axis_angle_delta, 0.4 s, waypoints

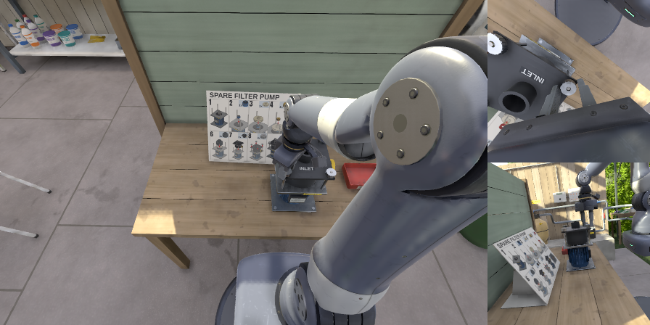R 384 44 256, -1 0 -100, -78 62 1, 36. Base. Camera 14 157 799, 59 2 -81, 4 -100 0

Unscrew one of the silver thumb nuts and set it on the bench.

position: 0.0 0.0 0.0; rotation: 0.00 0.00 -1.00 22.7; gripper: 0.0
base: 0.0 0.0 0.0
